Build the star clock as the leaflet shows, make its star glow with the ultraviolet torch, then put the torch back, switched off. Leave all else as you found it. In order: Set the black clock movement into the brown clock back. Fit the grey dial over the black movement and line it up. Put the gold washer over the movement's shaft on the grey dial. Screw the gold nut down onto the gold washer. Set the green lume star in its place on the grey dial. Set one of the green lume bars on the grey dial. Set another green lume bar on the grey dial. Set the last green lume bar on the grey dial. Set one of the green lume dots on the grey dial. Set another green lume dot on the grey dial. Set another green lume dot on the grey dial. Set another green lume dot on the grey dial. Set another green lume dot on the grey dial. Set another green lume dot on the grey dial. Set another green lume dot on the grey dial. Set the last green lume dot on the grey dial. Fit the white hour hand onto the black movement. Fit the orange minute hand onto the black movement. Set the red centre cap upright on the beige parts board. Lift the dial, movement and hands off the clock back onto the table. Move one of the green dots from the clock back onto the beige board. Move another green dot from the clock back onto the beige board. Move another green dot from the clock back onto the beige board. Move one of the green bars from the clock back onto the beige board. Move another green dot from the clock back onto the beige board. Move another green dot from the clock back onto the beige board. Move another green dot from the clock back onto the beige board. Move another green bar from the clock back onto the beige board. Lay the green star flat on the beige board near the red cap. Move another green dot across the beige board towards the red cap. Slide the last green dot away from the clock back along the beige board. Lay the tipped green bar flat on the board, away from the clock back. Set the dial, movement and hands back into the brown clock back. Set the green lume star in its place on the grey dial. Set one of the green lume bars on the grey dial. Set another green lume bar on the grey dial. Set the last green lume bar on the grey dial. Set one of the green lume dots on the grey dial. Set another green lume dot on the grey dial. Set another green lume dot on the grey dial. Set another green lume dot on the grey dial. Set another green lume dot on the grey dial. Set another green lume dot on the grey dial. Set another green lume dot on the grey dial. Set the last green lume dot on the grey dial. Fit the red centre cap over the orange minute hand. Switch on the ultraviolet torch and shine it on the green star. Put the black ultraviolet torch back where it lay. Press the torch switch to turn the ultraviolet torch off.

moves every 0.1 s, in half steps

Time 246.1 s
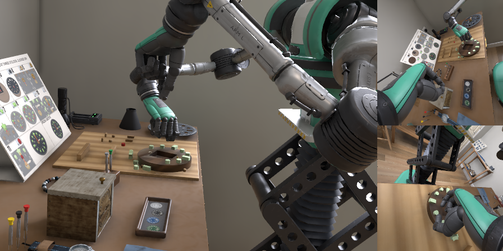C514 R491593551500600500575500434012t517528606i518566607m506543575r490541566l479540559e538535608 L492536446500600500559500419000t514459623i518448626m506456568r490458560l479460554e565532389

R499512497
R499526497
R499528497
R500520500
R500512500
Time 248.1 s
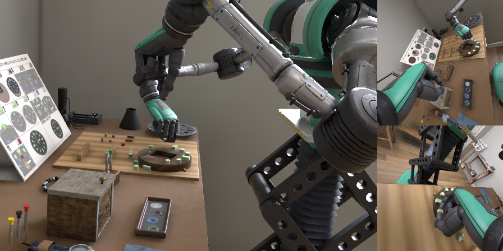C514 R494595557499600500575501434002t518534606i518558608m506543571r490541563l479540556e541535611 L492536446500600500559500419000t514459623i518448626m506456568r490458560l479460554e565532389

R536528583t501508497i502491496m500500497r500500497l501501498
R528544565t501507497i502492496m500500497l501501498
R515540537t500504498i500495497m500500497r500500497l500500498
R505528515i500496498m500500497l500500498
R502516504t500503499m500500497r500501497l500500498
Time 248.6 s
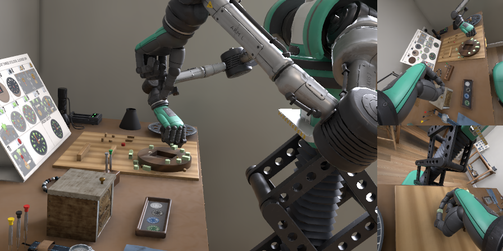C514 R499604569500600500575500434002t518534606i519558608m506543566r490541559l479540553e548534617 L492536446500600500559500419000t514459623i518448626m506456568r490458560l479460554e565532390

R501508498m500500497
R500504500m500501498l500501499
R500502500
Rr499501499l500501499
Rt501504498i501495497m500501499
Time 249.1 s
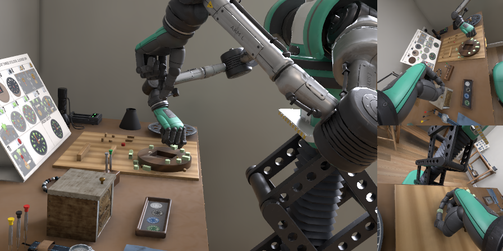C514 R499605568500600500575500434002t518534606i519558608m506544564r490542557l478541552e548534617 L492536446500600500559500419000t514459623i518448626m506456568r490458560l479460554e565532389

Rt501505498i501494497r500501499
Ri501495497
R500500500t500501499i500498499m500499500
Rt500499500i500501500m500499501
Rt500498500r500499500
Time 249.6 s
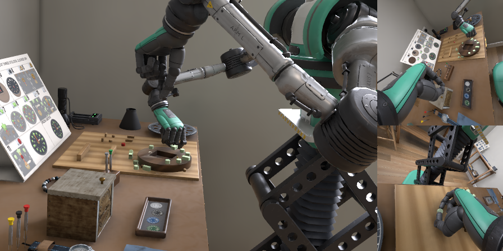C514 R499605568500600500575500434003t518533606i519559608m506544564r490543557l478542551e548534617 L492536446500600500559500419000t514459623i518448626m506456568r490458560l479460554e565532389

R500498500t500497501i500502500
R500496500t500497500i500503500
R500492500t499494501i499507500m500500502r500500502l500499501
R500486500t500497500m500499505r500499504
R498478499m500500506r500499503l500498505
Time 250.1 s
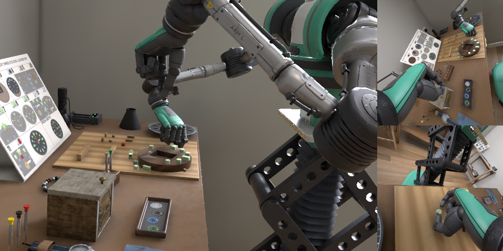C514 R499603568500600500575500434012t517527607i518566608m506543567r490541559l478541552e548534617 L492536446500600500559500419000t514459623i518448626m506456568r490458560l479460554e565532389

R490466486m500500506r500499506l500499504
R478458470m500500505
R464462447m500500504r500500504l501500502
R454474434e448508454
R447486425r500500502l500500502e441510443
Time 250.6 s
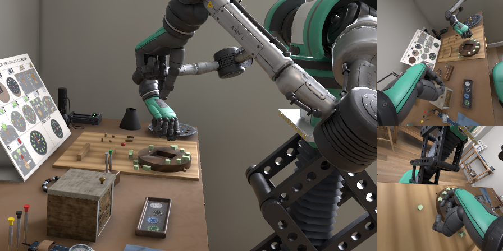C514 R490595557500600500575500434012t518528607i518566608m506544574r490540565l479540557e541534612 L492536446500600500559500419000t514459623i518448626m506456568r490458560l479460554e565532389

R448496428l500500502e445510438
R462508444500500500500
R477512465
R491512485l500500501
hold
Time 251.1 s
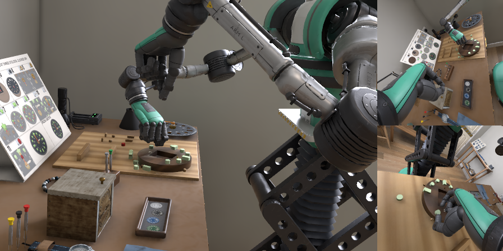C514 R483597546500600500575500434012t518528607i518566608m506544574r490540566l478539559e532537600 L492536446500600500559500419000t514459623i518448626m506456568r490458560l479460554e565532390

hold
hold
R500508500t500505500i500495500
R499516502
R499514502i500495500
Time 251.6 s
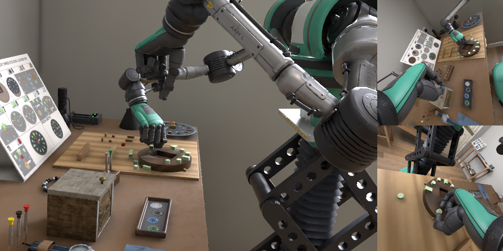C514 R483599547500600500575500434006t518532607i518562608m506544574r490540566l478539560e532537599 L492536446500600500559500419000t514459623i518448626m506456568r490458560l479460554e565532390

R500508500i501495500
Rt500501500i501495500
Rt500502500i501495500
Rt500499499i500499499
Rt500503497i500496497m500500498r500500498l501500498
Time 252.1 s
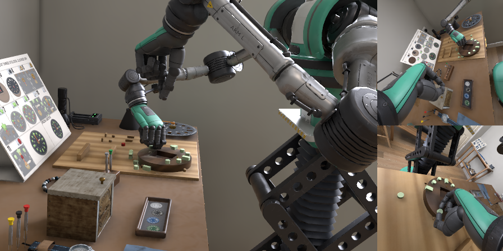C514 R483600546500600500575500434004t518532606i519558608m506544574r490540566l478539560e532537599 L492536446500600500559500419000t514459623i518448626m506456568r490458560l479460554e565532390

R500496500t501507496i501493495m500500497r500500497
R501490506t501509496m500500497l501500497
R505482529t501509497i502491496m500500497r500500497
R512480561m500500497r500500497l500500498
R515500589m500500497l500500498
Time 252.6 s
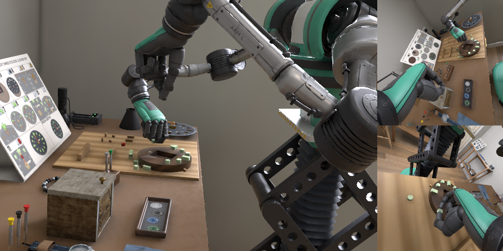C514 R484596555500600500575500434002t518534606i519558608m506544569r491540562l479540556e534536604 L492536446500600500559500419000t514459623i518448626m506456568r490458560l479460554e565532390

R516524599t500509496m500500497r500500497l500500498
R513538578
R508536547i501491495m500500497r500500497l500501498
R503526518
R501514506m500500497r499501498l500501498
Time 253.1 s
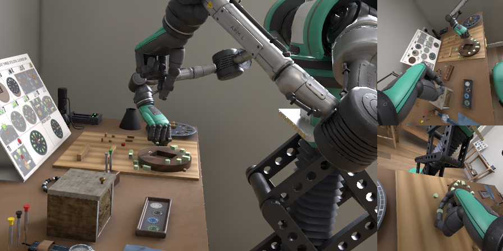C514 R487604569500600500575500434002t518534606i519558608m506544565r491540558l479541553e540536609 L492536446500600500559500419000t514459623i518448626m506456568r490458560l479460554e565532390

R500508500
hold
R500502500m500501499r500501499l500501499
hold
hold
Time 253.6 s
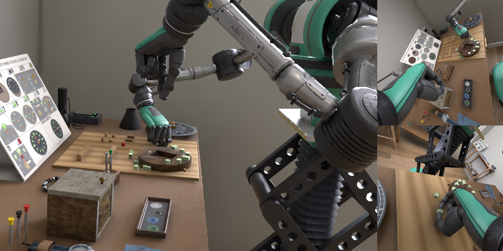C514 R487605569500600500575500434002t518534606i519558608m506545563r490541557l478542551e540536609 L492536446500600500559500419000t514459623i518448626m506456568r490458560l479460554e565532390

Rt501504498i501495497
R500500500t500501500i500499500m500499500l500499500
Rt500499500i500501500
Rt500498500i500502500
R500496500t500497501i500502500
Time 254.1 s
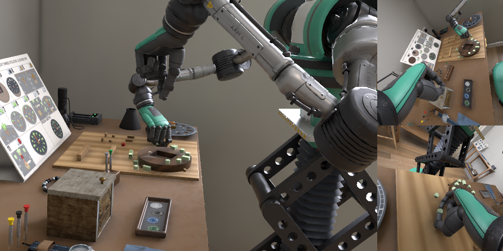C514 R487605569500600500575500434005t518532606i519560608m506544563r490542557l478541551e540536609 L492536446500600500559500419000t514459623i518448626m506456568r490458560l479460554e565532390

R500492500t500496501i500503500r500499500
R500484500t500494501i499507500m500500504r500500503l501500501
R502478497500498500500t500497499i499506499m500499507r500499504l501499505
R515466483500484500500m500500509e497486508
R529456464500468500500r500499506l500499503
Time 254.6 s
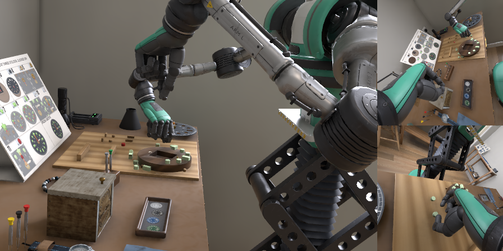C514 R489599567500600500580500440013t518527606i518566608m506543571r490540561l479540556e540534610 L492536446500600500559500419000t514459623i518448626m506456568r490458560l479460554e565532390

R547460442500446500500i499500500m500500504l500500502
R561472425500428500500m500500502r500500504l500500502
R569488415500418500500e467498470
R567498419501420498500m500500501r500500501l500500502e454484467
R551510440501436498500r500500501e460486466
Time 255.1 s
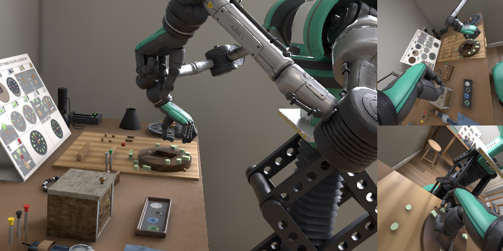C514 R504595548499600500600501500013t518527606i517566608m506543574r490540565l478540558e533532605 L492536446500600500559500419000t514459623i518448626m506456568r490458560l479460554e565532390

R533516462501454498500e471494470
R516512482498476499500e484498483
R506506494500492500500l501499501
hold
hold
